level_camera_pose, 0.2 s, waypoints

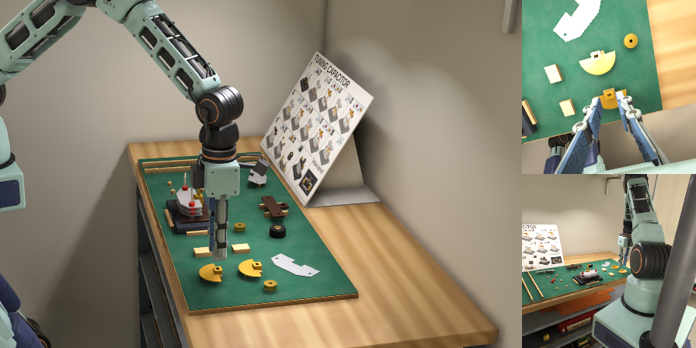R -57 770 1493, 0 100 0, 25 0 -97, 28. Base. Camera 851, 1 38 92, 100 -3 0
R486692623500600500525500403028 B500500500

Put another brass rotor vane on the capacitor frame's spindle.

R486696623500600500524500403028
